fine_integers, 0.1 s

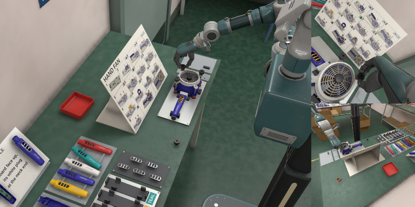R 469 -409 857, 0 0 -100, 96 27 0, 17, tips 15 30 124, 25 62 126, 6 62 125, -10 43 56, -22 42 51. Base. Camera 181 906 1963, 21 -66 -72, -94 -35 5
46868,-40920,85711,18980,25027,-2,1720,1479,2987,12401,2474,6237,12599,613,6179,12521,-999,4280,5594,-2178,4195,5069,0,0,0

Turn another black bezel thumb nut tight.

46838,-40910,85734,21701,22730,-2,229,1779,4187,12101,2262,5216,12289,614,5679,12321,-1012,4305,5583,-2140,4196,5058,13,15,-4
